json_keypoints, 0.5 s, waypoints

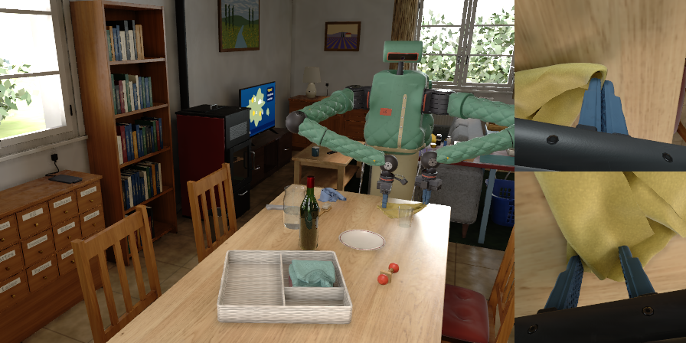R 578 54 21, 0 0 -100, 100 5 0, 41. L 560 241 57, 0 0 -100, 35 94 0, 2. Base. Camera 2655 321 811, -87 -40 -30, -42 91 0
{"right": {"points": [577.9, 53.7, 140.9, 547.5, 52.2, 20.9, 608.6, 55.2, 21.0]}, "left": {"points": [560.4, 240.0, 177.0, 564.1, 250.8, 57.1, 556.4, 230.2, 57.0]}, "base": [0.0, 0.0, 0.000]}

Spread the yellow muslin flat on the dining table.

{"right": {"points": [577.7, 54.1, 140.4, 555.2, 53.0, 20.4, 600.5, 55.2, 20.4]}, "left": {"points": [560.6, 240.4, 176.8, 564.0, 250.2, 56.8, 556.9, 231.5, 56.7]}}
